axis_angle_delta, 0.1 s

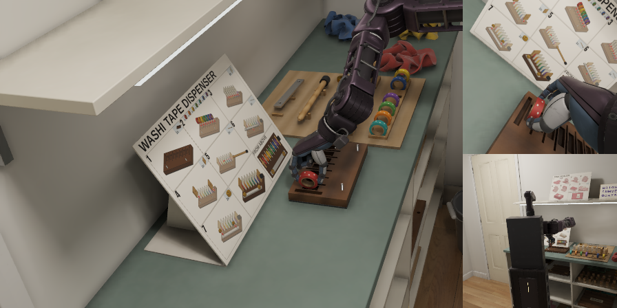R 547 -48 50, 2 8 -100, 97 -26 0, 24, tips 13 14 104, 13 63 105, 5 37 53, -9 35 47, -18 35 43. Base. Camera 488 992 785, 18 -83 -53, -98 -12 -14

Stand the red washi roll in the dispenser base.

position: 0.0 0.2 -0.4; rotation: 0.92 -0.38 0.00 0.7; gripper: 0.8; thumb: 0.1 1.6 -0.3; index: 0.1 -1.5 -0.3; middle: 0.0 0.0 0.0; ring: 0.0 0.0 0.0; little: 0.0 0.0 0.0
